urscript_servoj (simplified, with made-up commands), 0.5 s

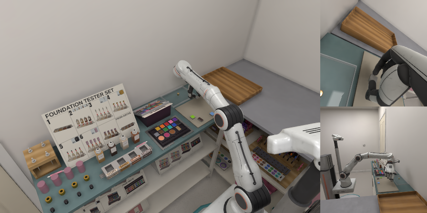R joints 13 37 56 -73 108 59, 682 -287 45, -2 -1 -100, -27 -96 2, 7, tips 25 45 155, 25 86 157, 9 62 95, -14 57 85, -30 58 76. Torso joints 296. Base. Camera -45 585 930, 60 -46 -66, -61 -79 0
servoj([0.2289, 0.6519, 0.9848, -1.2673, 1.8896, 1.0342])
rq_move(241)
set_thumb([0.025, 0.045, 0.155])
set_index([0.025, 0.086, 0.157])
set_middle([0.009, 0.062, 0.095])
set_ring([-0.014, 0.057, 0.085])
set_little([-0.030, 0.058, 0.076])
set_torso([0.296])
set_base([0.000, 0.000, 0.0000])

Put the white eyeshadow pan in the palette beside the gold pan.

servoj([0.0437, 0.4706, 1.2593, -1.2971, 1.8988, 1.1202])
rq_move(255)
set_thumb([0.026, 0.053, 0.152])
set_index([0.026, 0.078, 0.154])
set_middle([0.009, 0.063, 0.090])
set_ring([-0.015, 0.058, 0.081])
set_little([-0.030, 0.059, 0.073])
set_base([0.000, 0.000, -0.0006])
